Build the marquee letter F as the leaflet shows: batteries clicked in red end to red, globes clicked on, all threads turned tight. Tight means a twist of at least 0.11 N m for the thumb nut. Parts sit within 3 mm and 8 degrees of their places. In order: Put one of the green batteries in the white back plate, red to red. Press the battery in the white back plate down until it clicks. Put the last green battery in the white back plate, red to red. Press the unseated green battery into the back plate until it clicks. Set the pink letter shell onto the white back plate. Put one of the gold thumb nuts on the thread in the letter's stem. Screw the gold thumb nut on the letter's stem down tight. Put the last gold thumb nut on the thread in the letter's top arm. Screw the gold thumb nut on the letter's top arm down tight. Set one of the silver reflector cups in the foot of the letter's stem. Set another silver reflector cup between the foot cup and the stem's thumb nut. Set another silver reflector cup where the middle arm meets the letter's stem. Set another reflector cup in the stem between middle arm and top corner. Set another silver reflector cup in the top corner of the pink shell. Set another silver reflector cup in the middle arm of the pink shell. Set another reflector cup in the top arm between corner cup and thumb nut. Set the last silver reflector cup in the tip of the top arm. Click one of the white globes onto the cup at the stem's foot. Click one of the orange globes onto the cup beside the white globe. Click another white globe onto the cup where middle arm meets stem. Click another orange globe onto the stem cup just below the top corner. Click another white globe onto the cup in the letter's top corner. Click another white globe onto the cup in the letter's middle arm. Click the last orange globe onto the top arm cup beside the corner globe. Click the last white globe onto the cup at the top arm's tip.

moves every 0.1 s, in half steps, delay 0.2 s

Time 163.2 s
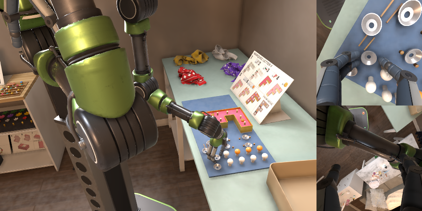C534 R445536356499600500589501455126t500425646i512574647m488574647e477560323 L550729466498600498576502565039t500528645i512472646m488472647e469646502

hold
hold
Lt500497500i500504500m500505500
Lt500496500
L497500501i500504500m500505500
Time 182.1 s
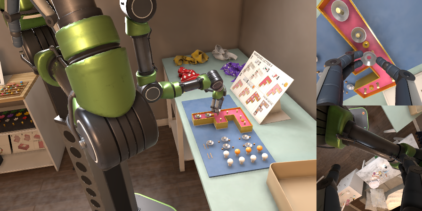C534 R445536356499600500589501455126t500425646i512574647m488574647e477560323 L565713543499600497558503581028t500523645i512479647m488479646e476646500

hold
hold
L499508502
L499518502
L497524501
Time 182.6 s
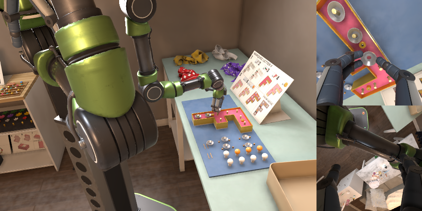C534 R445536356499600500589501455126t500425646i512574647m488574647e477560323 L566713544499600498558502581028t500523645i512479647m488479646e476646500

L497524501
L497522501
L499520502
L499514502
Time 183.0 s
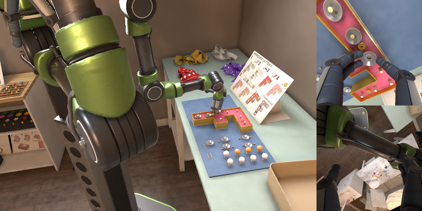C534 R445536356499600500589501455126t500425646i512574647m488574647e477560323 L566717544499600498558503581028t500523645i512479647m488479646e477646500

hold
hold
hold
hold
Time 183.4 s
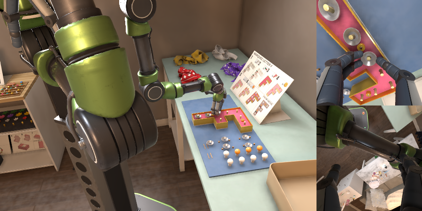C534 R445536356500600500589501455126t500425646i512574647m488574647e477560323 L566719544499600498558502581028t500523645i512479646m488479646e477646500

Lt500495499i500505499m500504499
Lt500501500i500501500m500501500
Lt500501500i500499500m500498500
Lt500502500i500497500m500497500
Lt500502500i500496501m500497500
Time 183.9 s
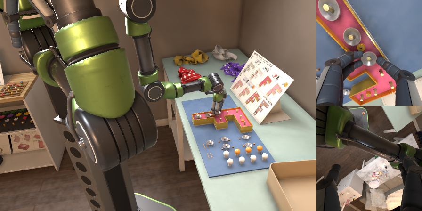C534 R445536356499600500589501455126t500425646i512574647m488574647e478560323 L566719544498600498558503581030t500525645i512478646m488478646e477646500

hold
Lt500502500i500496501
hold
L497494501t500503500i500495501
